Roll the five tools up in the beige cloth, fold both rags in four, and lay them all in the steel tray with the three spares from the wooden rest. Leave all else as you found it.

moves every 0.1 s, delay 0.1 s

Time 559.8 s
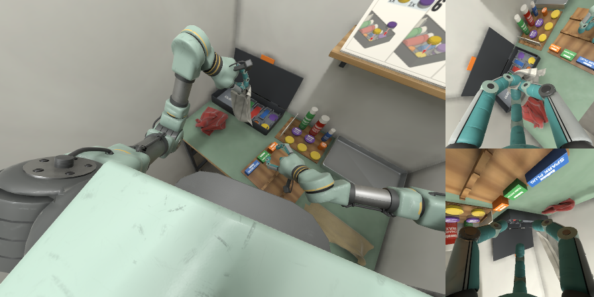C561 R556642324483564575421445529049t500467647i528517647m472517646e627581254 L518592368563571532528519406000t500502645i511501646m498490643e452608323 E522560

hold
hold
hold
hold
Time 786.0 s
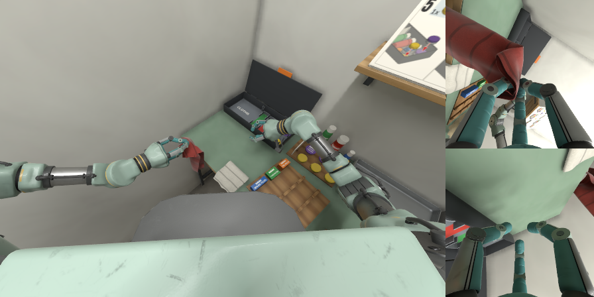C556 R538648368445575538420441500031t500476646i520512646m479512647e601615283 L462625339571524566450452572000t500506647i508493648m495497647e366573275 E497556

hold
hold
hold
hold
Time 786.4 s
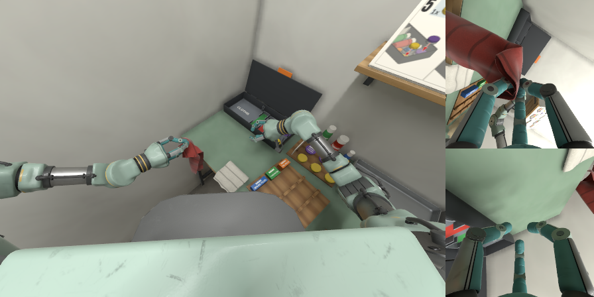C556 R538648368445575538420441500031t500476646i520512646m479512647e601615283 L462625339571524566450452572000t500506647i508493648m495497647e366573275 E497556

hold
hold
hold
hold
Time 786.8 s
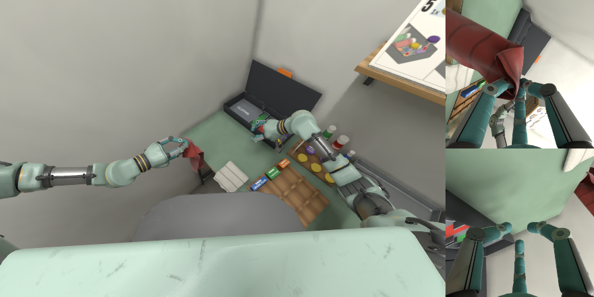C556 R538648368445575538420441500031t500476646i520512646m479512647e601615283 L462625339571524566450452572000t500506647i508493648m495497647e366573275 E497556

hold
hold
hold
hold
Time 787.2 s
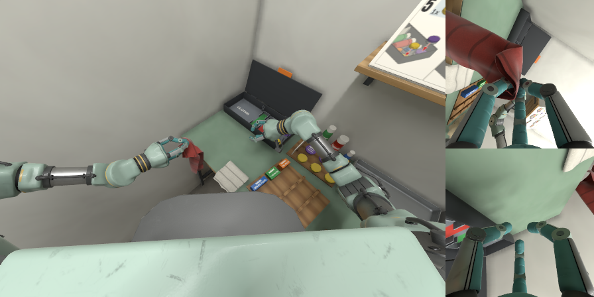C556 R538648368445575538420441500031t500476646i520512646m479512647e601615283 L462625339571524566450452572000t500506647i508493648m495497647e366573275 E497556

hold
hold
hold
hold
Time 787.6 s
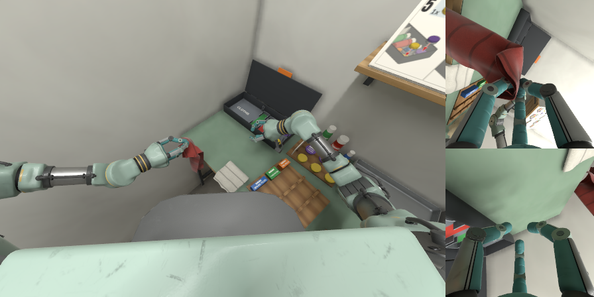C556 R538648368445575538420441500031t500476646i520512646m479512647e601615283 L462625339571524566450452572000t500506647i508493648m495497647e366573275 E497556

hold
hold
hold
hold
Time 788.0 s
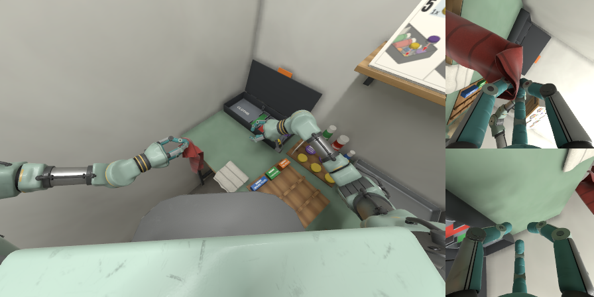C556 R538648368445575538420441500031t500476646i520512646m479512647e601615283 L462625339571524566450452572000t500506647i508493648m495497647e366573275 E497556

hold
hold
hold
hold
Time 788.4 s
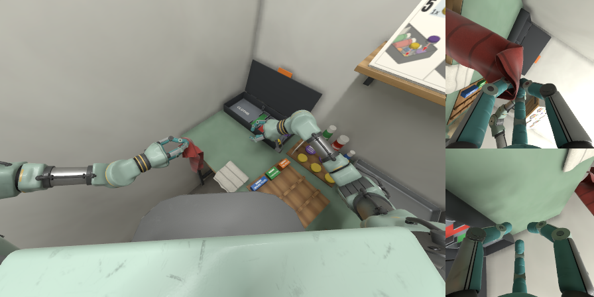C556 R538648368445575538420441500031t500476646i520512646m479512647e601615283 L462625339571524566450452572000t500506647i508493648m495497647e366573275 E497556

hold
hold
hold
hold
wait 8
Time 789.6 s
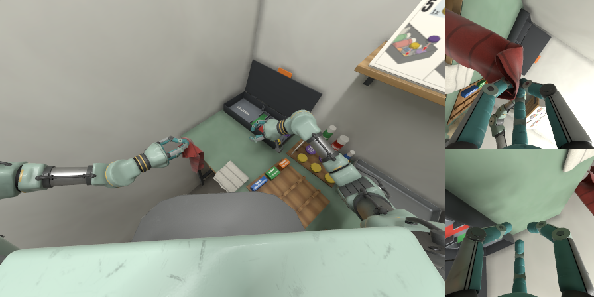C556 R538648368445575538420441500031t500476646i520512646m479512647e601615283 L462625339571524566450452572000t500506647i508493648m495497647e366573275 E497556

hold
L501497500497500504500
L503496501493500507500
L504495502491500510500
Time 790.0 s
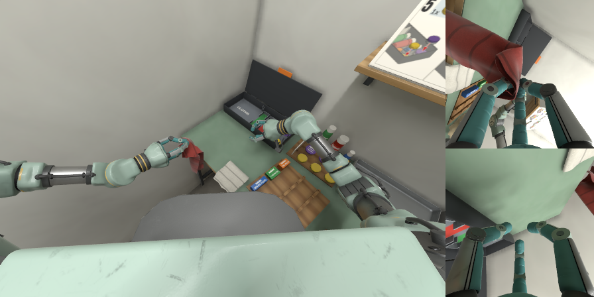C556 R538648368445575538419441500031t500476646i520512646m479512647e601615283 L462624339571528565451452573000t500506647i508493648m495497647e367570276 E497556

L505496502490500511500
L504496502489500512500
L504496502489500512500e514463528
L504496502489500513500e516464527
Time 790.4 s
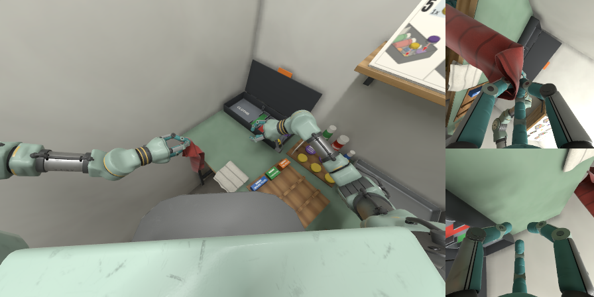C556 R538648368445575538419441500031t500476646i520512646m479512647e601615283 L464624340567542561457455578000t500506647i508493648m495497647e369562282 E497556

Re498500501 L504496502489500512500e517464526
L504496502489500512500e520463526
L504496502489500512500e523463526
L504496503489500512500e526461526
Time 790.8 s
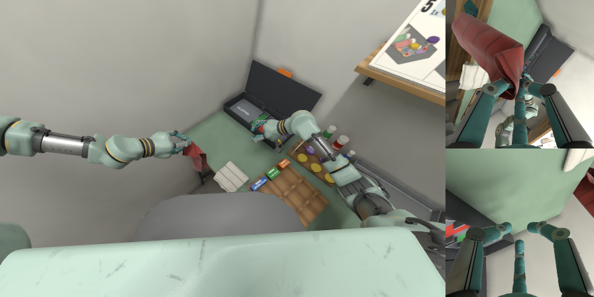C556 R538648368445575538419441500031t500476646i520512646m479512647e601615283 L465624341560558555462459583000t500506647i508493648m495497647e374551290 E497556

L504496503489500511500e527462524
L503497501492500508500e522472518
hold
hold
